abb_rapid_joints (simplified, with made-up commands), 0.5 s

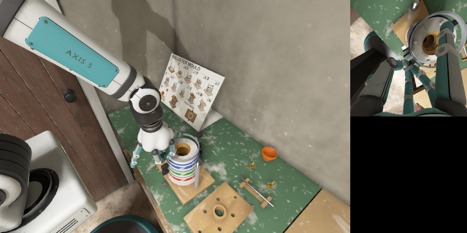R joints 16 0 142 1 33 84, 389 -91 186, 9 -2 -100, -18 -98 0, 8, tips 0 -13 146, 98 -32 142, 7 9 146, -7 9 146, -94 -30 144. Torso joints 733. Base. Camera 207 -376 645, 50 56 -66, 71 -70 -6
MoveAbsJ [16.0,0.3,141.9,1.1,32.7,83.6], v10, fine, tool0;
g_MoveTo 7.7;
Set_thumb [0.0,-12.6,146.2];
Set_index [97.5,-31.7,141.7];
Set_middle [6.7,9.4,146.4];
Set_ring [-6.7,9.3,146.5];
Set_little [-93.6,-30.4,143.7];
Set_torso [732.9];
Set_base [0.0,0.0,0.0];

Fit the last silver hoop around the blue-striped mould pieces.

MoveAbsJ [16.1,2.1,142.5,1.2,29.8,83.4], v30, fine, tool0;
g_MoveTo 0.0;
Set_thumb [0.0,9.4,131.2];
Set_index [99.2,-32.3,140.9];
Set_middle [-1.3,-8.6,134.4];
Set_ring [1.5,-8.3,135.0];
Set_little [-93.4,-30.3,143.8];
